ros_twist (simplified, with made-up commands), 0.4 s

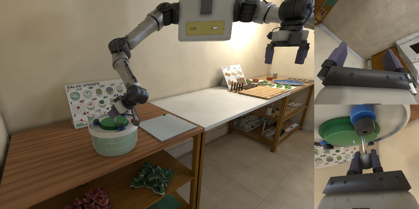R 471 -425 201, -17 -77 -62, 98 -22 0, 25. L 445 270 445, 0 0 -100, 0 100 0, 94. Base. Camera 1171 -84 498, -93 -17 -32, -18 98 -1

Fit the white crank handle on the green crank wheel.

right_twist: {linear: {x: 0.000, y: 0.000, z: -0.050}, angular: {x: 0.00, y: 0.00, z: 0.00}}
right_gripper: {position: 0.000}
left_twist: {linear: {x: 0.000, y: 0.000, z: 0.000}, angular: {x: 0.00, y: 0.00, z: 0.00}}
left_gripper: {position: 0.094}
cmd_vel: {linear: {x: 0.000, y: 0.000}, angular: {z: 0.000}}
